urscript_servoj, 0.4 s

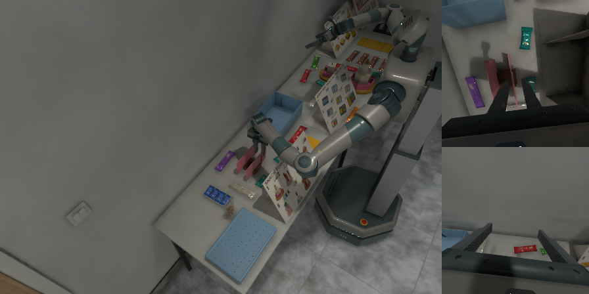R joints 71 73 -69 134 -139 77 72, 615 -391 388, 76 -10 -64, -14 -99 0, 128. L joints 47 55 -47 95 -113 96 -67, 589 436 159, 0 0 -100, -99 11 0, 35. Torso joints 805. Base. Camera 75 1438 1560, 40 -51 -76, -85 -52 -10
servoj([1.2465, 1.2726, -1.2102, 2.3473, -2.4266, 1.3468, 1.2483]) # right
rq_move(0) # right
servoj([0.8134, 0.9582, -0.8224, 1.6535, -1.9678, 1.6834, -1.1706]) # left
rq_move(186) # left
set_torso([0.805])
set_base([0.000, 0.000, 0.0000])

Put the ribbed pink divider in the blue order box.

servoj([1.2632, 1.2751, -1.2279, 2.3483, -2.4250, 1.3435, 1.2527]) # right
servoj([0.7638, 0.9140, -0.8492, 1.5581, -2.0354, 1.5920, -1.2199]) # left
